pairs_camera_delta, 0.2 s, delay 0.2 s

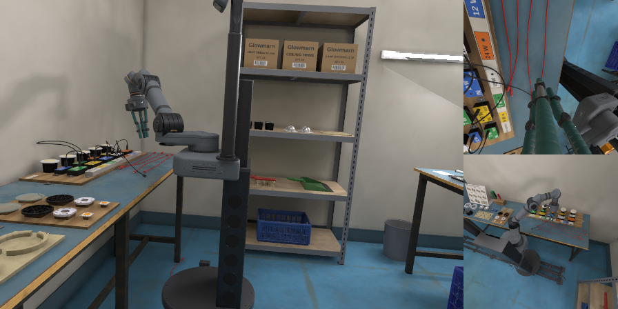R -465 -101 1709, 18 98 5, 75 -17 64, 24. Base. Camera 1124, 6 -99 -16

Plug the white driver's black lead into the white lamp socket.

position x=+42 y=+44 z=-85 rotation rx=-10.0 ry=+17.0 rz=-15.8 | base forward=+0 left=+0 turn_left=+0.0
